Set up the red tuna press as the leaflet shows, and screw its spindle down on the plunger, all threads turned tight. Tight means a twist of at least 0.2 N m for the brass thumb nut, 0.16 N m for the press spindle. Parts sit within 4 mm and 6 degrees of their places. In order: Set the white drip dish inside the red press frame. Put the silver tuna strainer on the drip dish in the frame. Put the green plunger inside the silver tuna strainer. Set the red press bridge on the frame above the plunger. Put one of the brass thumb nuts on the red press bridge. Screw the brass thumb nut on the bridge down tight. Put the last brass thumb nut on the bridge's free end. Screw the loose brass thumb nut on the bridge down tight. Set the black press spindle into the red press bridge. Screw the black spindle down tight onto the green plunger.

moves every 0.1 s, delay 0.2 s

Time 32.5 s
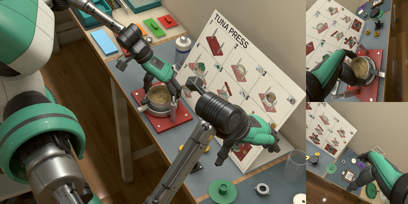C548 R549695388497600499586503551096t515488623i521606624m504606625r487607622l472604602e479692327 L505749485500600500407500537080t515499625i523404626m506404625r490457556l478458551e420697553

R496543537501493498500e510541515
R495530531502494498500e506530512 Lt501462496i499521501
R495518520e504520509
R497507509501499499500
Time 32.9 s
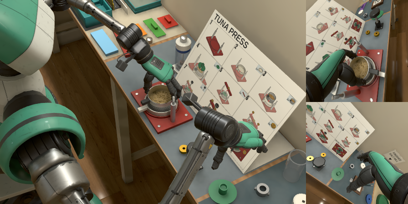C548 R548714403499600499581501559096t515488623i521606624m504606625r487607622l472604602e483709333 L505749485500600500407500537080t516499625i523404626m506404625r490457556l478458551e420697553

hold
hold
hold
hold
hold
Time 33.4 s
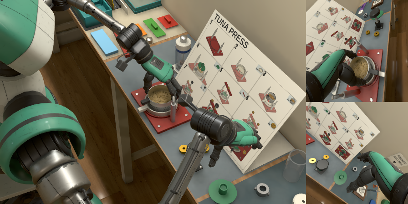C548 R547716406500600500580500560096t515488623i521606624m504606625r487607622l472604602e484712334 L505749485500600500407500537080t515499625i524404626m506403625r490457556l478458551e420697553

Ri501500500r500495501
Rm501500500r500472499l501485506
Ri502500500m502500500r501441477l505454502
Rr502443452l507438477
Rr504470449l505456453
Rl502485461
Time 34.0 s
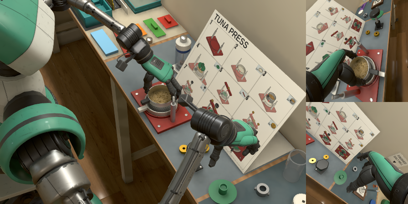C548 R547716406500600500580500560096t515488623i523605624m506606625r489546597l476555602e484712334 L505749485500600500407500537080t515499625i524404626m506403625r490457556l478458551e420697553

Rl501500480
hold
R500504500t500504501i500493501m500496500r500500499l501500497 Lt500477499i499513501m501512500
R500513500t500510501i500487501m500490500 Lt500496500i500502500m500502500
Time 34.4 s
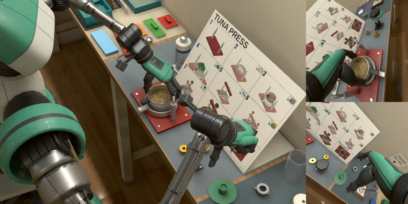C548 R547716406500600500580500560096t515488623i523606624m506606625r490540567l479539561e484712334 L505749485500600500407500537080t515499625i524404626m506403625r490457556l478458551e420697553

R500525500t500511501i500486500m500488500 L500499500t500501500i500499500m500499500
R499539499t500513500i501489500m500488500 Lt500501500i500498500m500498500
R499548499499499500500t500512500i501488500m500488500 L500496500t500501500i500498500m500498500
R499551499t500512500i500487500m500488500 L499488500t500501500i500498500m500498500
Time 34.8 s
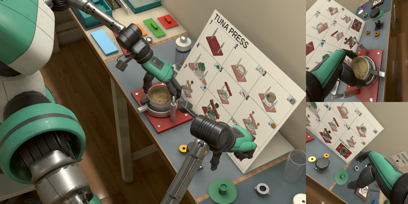C548 R547727406500600500580500560076t515501624i523589625m506593625r490540566l479539560e480718334 L505749485500600500407500537085t515502624i524402625m506402625r490457556l478458551e420697553

R500546500t500513500i500490500m501488500 L499478500t501507500i500496500m500494500r500502502l500501501
R499535500m501494500 L500467500t500508500m500496500r500501504l500501503
R499522500500500500500t500503500m500495500 L500459500i500498500r500503504l501503504
R500510500t500502500m500496500 L499457499r500501506l501501505e501479499
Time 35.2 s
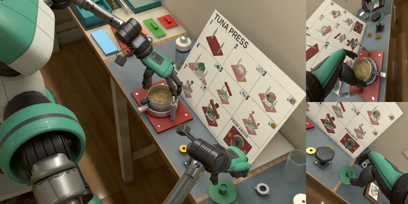C548 R547746405500600500580500560047t515516624i524576625m507579625r490540566l479539560e473728334 L505740485500600500407500537096t515509624i524397625m506397625r490458558l478459552e420694553

Rt500505499i499496499m500496499r500500499 L499461499r500500504
Rt499500500i500499500m500499500r500499500 L500470500r500500504l500500503
Rt499500500i500501500r500500501 L500481500r500500502
Rt500499500 L500491500r500500502l500500502
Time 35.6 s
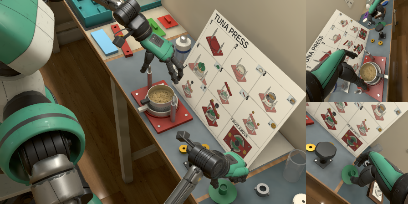C548 R547748405500600500580500560040t515519624i523573625m506575625r490540566l479539560e472728334 L505724485500600500407500537096t515510623i524398625m506397625r490459564l479461557e421687553

hold
L500499500
Rr500500499
R499502499
R500509496500501500500
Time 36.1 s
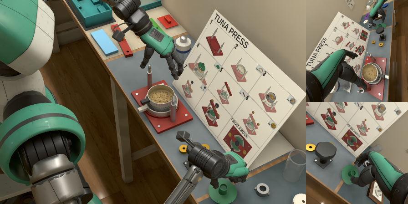C548 R547748405500600500580500560042t515518624i524575625m506576625r490540567l479539560e472728334 L505722485500600500407500537096t515510623i524398626m506397625r490459566l478461559e421686552

R500516494
R500518496
R500514498
R500507500
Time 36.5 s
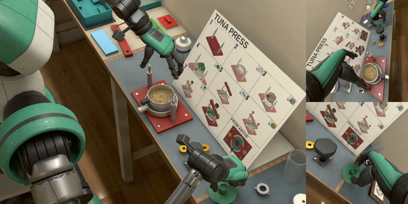C548 R547753404500600500580500560042t515518624i524575625m506576625r490540566l479539560e469731334 L505722485500600500407500537096t515510623i524398626m506397625r490459566l478461559e421686552

hold
hold
hold
hold
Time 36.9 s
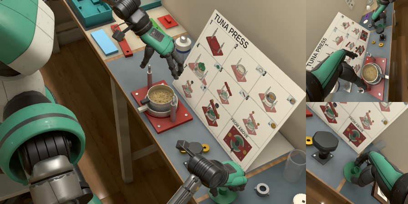C548 R547756404500600500580500560042t515518624i524575625m506576625r490540566l479539560e469731334 L505722485500600500407500537096t515510623i524398626m506397625r490459566l478461559e421686552

Rt500504500i500496500m500495500 L495500509
R500500500500499500500t500509500i500491500m500490500 L489500520
Rt500511500i500489500m500488500 L482500534
R499499500t500510500i500489500m500493500 L477500543
Rt500502500i500495500m500494500 L474500549
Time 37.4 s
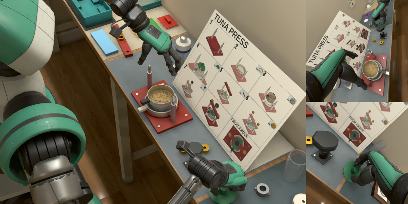C548 R548756404500600500580500560026t515526624i524567625m506566626r490540566l479539560e469731334 L501722493500600500407500537096t515510623i524398626m506397625r490459566l478461559e413687556

Rt500498500i500499500m500499500 L474499550e453501509
R500499500t501511497i499496498m500494497r500500499l500500499 L475500549
R500496500t503524492i498489496m499489495r500500497l500500497 L477499545
R500487500500501500500t502523492m499489495 L481500535
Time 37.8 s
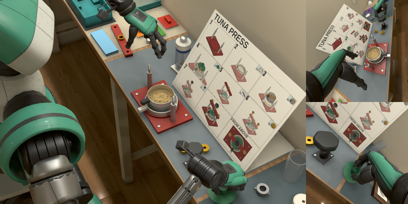C548 R547756404500600500580500560018t515529624i524562625m506562625r490540566l479539559e469731334 L490722514500600499407501537096t515510623i524398626m506397625r490459566l478461559e393689560

R500475501t502522492i498488496m499488495r500500497l501501497 L487500525501500500500
R498460505m500487495r500500497 L494499513
R495448510t502522492r500500497l501501498
R491445519r500500497l500500498 L500500500
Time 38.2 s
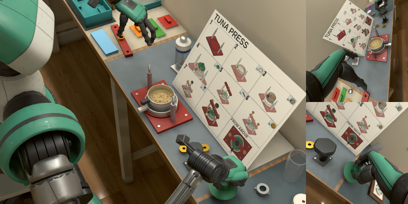C548 R547746405500600500580500560015t516531624i523561625m506562625r490540562l479540556e472728334 L484722526501600500407501537096t515510623i524398626m506397625r490459566l478461559e383690560

R486448529
R480458540t502524491i498488496m499487494r500501497l500500498
R475469547t502525490l500501498e533493528
R473480553t502524491e534508541
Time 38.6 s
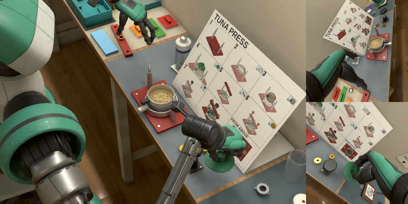C548 R541725416500600499580501560015t515531624i523561625m507562625r491540559l479540553e485716337 L484722526500600500407500538096t515510623i524398626m506397625r490459566l478461559e383690560

R472488556t501523492r499501499l500501499e532512548
R472495557e528511552
R472498557501500499500t501521492i499489496m499488494r499501499l500501499e524507553
R471499557t501520493i499490497m499489495r500501499e522496548
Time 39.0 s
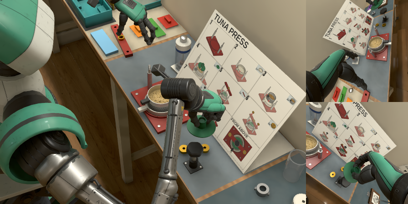C548 R529719439499600499580501560015t515531624i523561625m506562625r490542557l478541551e498719356 L484722526500600500407500538096t515510623i524398626m506397625r490459566l478461559e383690560

R470499557t501519494e521485545
R471499557i498491497e518482547
R471501556t501518494m500490496r500501500e513483549
R473508553e506491548
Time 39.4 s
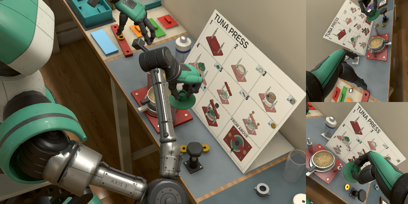C548 R517719464500600499580500559015t515531624i524560625m506561625r490542556l478542551e508715377 L484722526500600500407500538096t515510623i524398626m506397625r490459566l478461559e383690560

R475516548t501518494m500491496
R482528535
R489537520501499500500
R496537508
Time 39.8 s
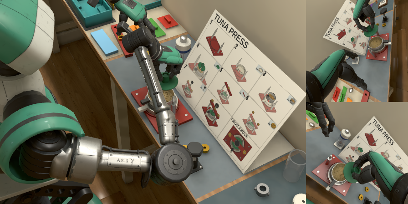C548 R507726484500600499580500560015t515531624i524561625m506562625r490543556l478542551e508714395 L484722526500600500407500538096t515510623i524398626m506397625r490459566l478461559e383690560

R499529501
R500515499
hold
R500500500
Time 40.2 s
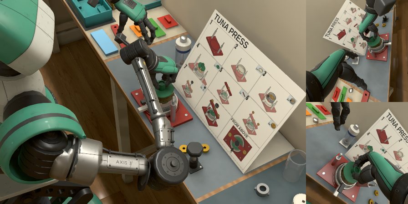C548 R506738486500600500580500560015t515531624i524561625m506562625r490543556l478542551e506720394 L484722526500600500407500538096t515510623i524398626m506397625r490459566l478461559e383690560

R500500500
hold
hold
L500500499
hold
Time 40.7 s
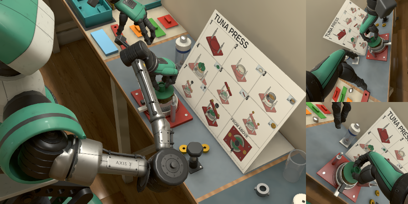C548 R506738486500600500580500560015t515531624i524561625m506562625r490543556l478542551e506720393 L484722526500600500407500537096t515510623i524398626m506397625r490459566l478461559e383690560

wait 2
R500500500
R499503499
R499505498
R499505498
R498505498
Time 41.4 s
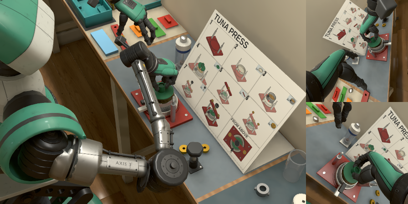C548 R506739486500600500580500560015t515531624i524561625m506562625r490543556l478542551e506721393 L484722526500600500407500538096t515510623i524398626m506397625r490459566l478461559e383690560

R498505499
R499506499
R500506500
R500505500
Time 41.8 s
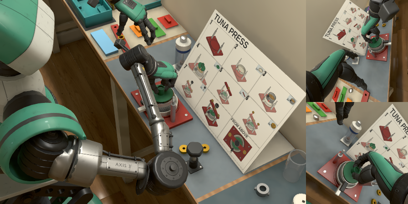C548 R505742485500600500580500560015t515531624i524561625m506562625r490543556l478542551e506722392 L484722526500600500407500538096t515510623i524398626m506397625r490459566l478461559e383690560

R500505500
R500505500
R500506500
R500506499
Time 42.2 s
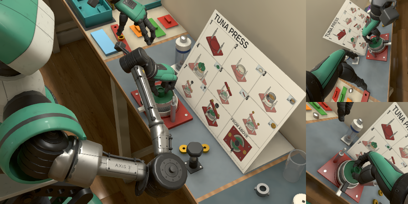C548 R505744486500600500580500560015t515531624i524561625m506562625r490543556l478542551e505723391 L484722526500600500407500538096t515510623i524398626m506397625r490459566l478461559e383690560

R500505499
R500503500
R500500500
Rt501520493i498491496m500490496
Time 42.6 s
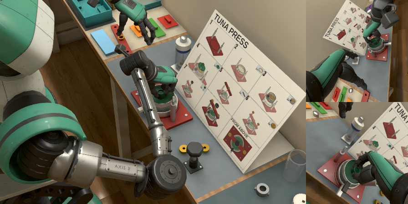C548 R505746485500600500580499560015t515531624i524560625m506561625r490543556l478542551e505724391 L484722525500600500407500538096t515510623i524398626m506397625r490459566l478461559e383690560

hold
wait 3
Rt501519494i499491497m500491496 L499500502t500498501
R500499500t500509498i499496499m500495499 L496500512500498500500t500492501i500504500m500506500
Rt500499500i499500500m499500500 L492501526500495500500t500487501i500510500m500512500
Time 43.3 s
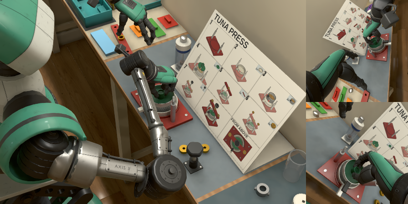C548 R505746485500600500580500560015t514531624i523560624m506562625r490543556l478542551e505724391 L484722526500600500407500538096t515510623i524398626m506397625r490459566l478461559e383690560

Ri500501500m500501500 L486503542500489500500m500512500
R500497500t500499500i500502500m500502500 L482505554500483500500t500491499i500505498m500512500
R500487500t500499500i500502500m500502500 L480511560500477500500t500490500i500506499m500512500
R500474500t500497500i500503500m500503500 L480519558500474500500t500488500i500511500m500512500
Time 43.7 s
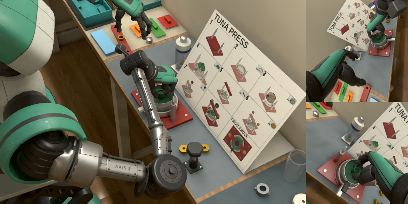C548 R505746485500600500580500560019t514528624i523562625m506563626r490543556l478542551e505724391 L480723539500600500404500526073t515497625i524408626m506409625r490459566l478461559e374691559

R500459500t501493499i500507500m500507499r500500503l500499501 L483528550500475500500t500490500i500512500m500505500
R500449500t501495500r500499504l501498505 L487535539500477500500t500498500i500510500m500505500
R500454500499500500500m500504500r500496505l500498504e509471513 L492543528500479500500t500498500i500505500
R499467500i500502501r500498505l500499506e508470507 L495546518500481500500t500498500i500501500
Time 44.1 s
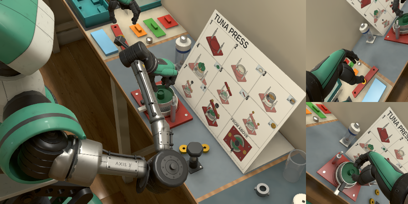C548 R505733485500600500580500560030t515524624i523568625m506569625r490543558l478541552e507718396 L472733562500600500400500491049t515484625i524421625m506421625r490459566l478461559e363692556

R500483500r500501504l500499504e505482502 L497541509501487500500t501486498i499506499m500507498r500500498l501500498
Rr500501503l501499503 L499531503501493499500t500499500i500501500m500501500r500501500l501500500
Rr500500502l501500501 L500517500t500502500
Rl501500501 L501505499m500497501r500500501l500500501
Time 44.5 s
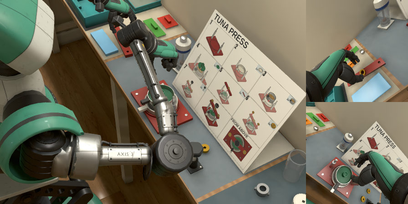C548 R505721485500600499580500560034t515522624i523571626m506571625r490541564l478539558e509710397 L470750569500600500405500467035t515477624i523426625m506427624r490459565l479461558e362693556

Rr500499501l500500501
hold
hold
L499501499500500501500
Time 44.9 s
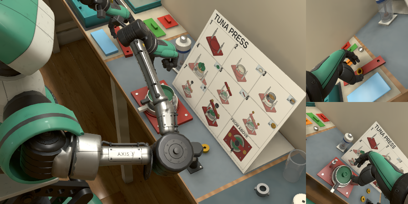C548 R505721485500600500580500560034t515522624i523571626m506571625r490540566l479539560e509710397 L470753569501600500406501466042t515482624i524425625m506424625r490460566l479461559e362694556

L498503498
L497505498
L497505498
L497504499
L499504499
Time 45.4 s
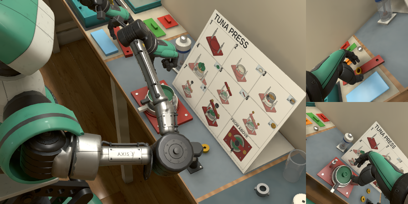C548 R505721485500600500580500560034t515522624i523571626m506571625r490540566l479539560e509710397 L469755569500600500406500466042t515482624i524425625m506424625r490460566l479461559e362694556

L500505500
L500506500
L499506500
L499506500
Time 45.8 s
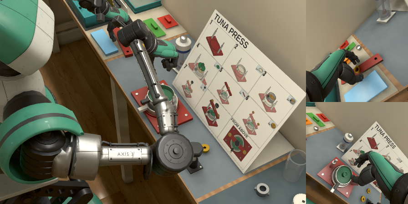C548 R505721485500600500580500560034t515522624i523571626m506571625r490540566l479539560e509710397 L468757568500600500406500466042t515482624i524425625m506424625r490460566l479461559e362694556

L500505500
L500505500
L500505500
L500506499
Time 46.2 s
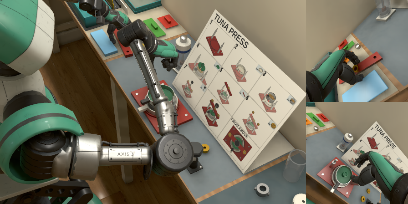C548 R505721485500600500580500560034t515522624i523571626m506571625r490540566l479539560e509710397 L468760568500600500406500466042t515482624i524425625m506424625r490460566l479461559e362694556

L500506499
L500500500
hold
hold
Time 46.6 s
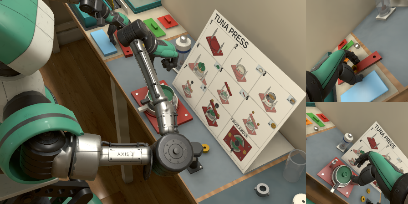C548 R505721485500600500580500560034t515522624i523571626m506571625r490540566l479539560e509710397 L468761568500600500406500466042t514482624i524425625m506424625r490460566l479461559e363694556

hold
hold
hold
R505500491500497500500 L499500499500499500500t500496500i500504500m500504500
R510500480500493500500 Lt500490500i500509500m500509500
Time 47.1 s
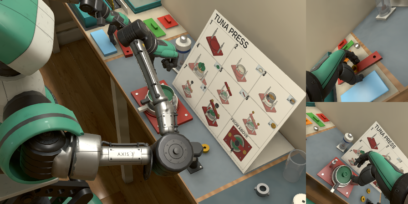C548 R505721485500600500580500560034t515522624i523571626m506571625r490540566l479539560e509710397 L468761568500600500406500466042t515482624i524425625m506424625r490460566l479461559e363694556

R517499467500486500500 Lt500488500i500512500m500512500
R522500458500478501500 L501500500t500489500i500501500m500502500
R525500452500472501500 Lt501494498i499502499m500502498
R526500450500471500500 Lt502480494i498508497m500508496r500500497l500500498
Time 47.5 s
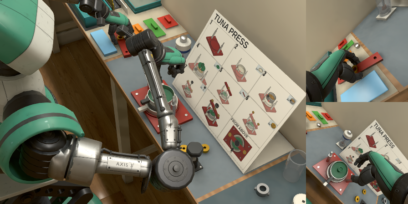C548 R512721473500600499566500575034t515522624i523571626m506571625r490540566l479539560e509712380 L468761568500600500406500466027t515475625i524433626m506433626r490460566l479461559e362694556

R526499451500472500500 L500499500500500500500t504471488i498517495m499515493
R524499455500474501500 L500496500t504471488i498516495m499515494r500500497l501500497
R518499466500482501500 L500487500t503469487i498519494m499518493r500500497
R512500477500491500500 L500475499500501500500r500500497l501499498
